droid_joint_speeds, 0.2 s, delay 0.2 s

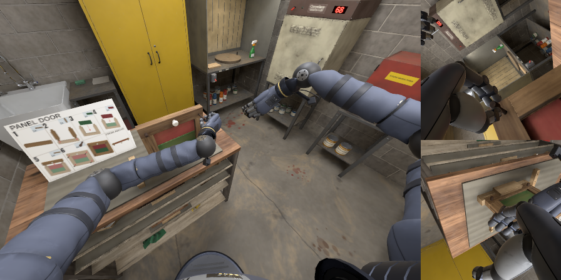R joints 93 55 -88 87 107 -58 -131, 656 -250 326, 84 17 -51, -49 63 -60, 69, tips 15 5 125, 21 89 125, 4 88 125, -13 89 122, -27 91 109. L joints 57 13 -74 97 -15 -69 -13, 646 -24 273, 88 44 -17, -43 90 9, 6, tips 15 -35 124, 24 -55 125, 6 -56 126, -10 -43 56, -22 -42 51. Torso joints 838. Base. Head -5 46. Camera 130 -7 671, 69 -6 -72, -9 -100 0

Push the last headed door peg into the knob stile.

[0.00, 0.00, 0.00, 0.00, 0.00, 0.00, 0.00, 0.29, 0.000, 0.000, 0.000, 0.000, 0.000, 0.000, 0.000, 0.000, 0.000, 0.000, 0.000, 0.000, 0.000, 0.000, 0.000, 0.01, 0.00, 0.01, -0.03, 0.01, 0.03, 0.00, 1.00, 0.000, 0.000, 0.000, 0.000, 0.000, 0.000, 0.000, 0.000, 0.000, 0.000, 0.000, 0.000, 0.000, 0.000, 0.000, 0.000, 0.000, 0.000, 0.00, 0.00, 0.00]
